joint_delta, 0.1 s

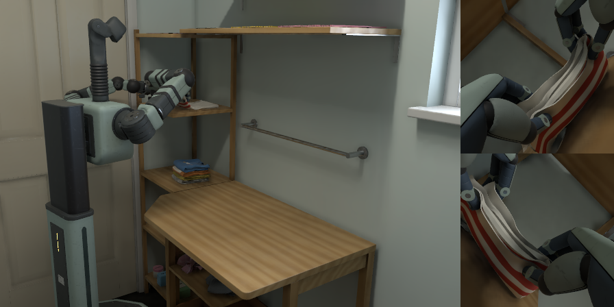R joints 122 -2 86 94 79 50 -5, 563 100 427, 69 8 -72, 71 14 69, 0, tips 15 38 102, 18 51 106, 4 47 104, -11 43 103. L joints 95 71 106 111 29 3 -82, 580 208 426, 58 -37 -73, -60 42 -68, 0, tips 14 -37 101, 17 -51 105, 3 -49 105, -11 -45 102. Torso joints 737. Base. Camera -862 -1540 726, 71 66 -25, 68 -73 1

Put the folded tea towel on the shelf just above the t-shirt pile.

R508493490508508495524500t500514493i498484494m500496498r500501500 L495508499509494501499499t501488494i500512495m500505498r500500500 B500500500
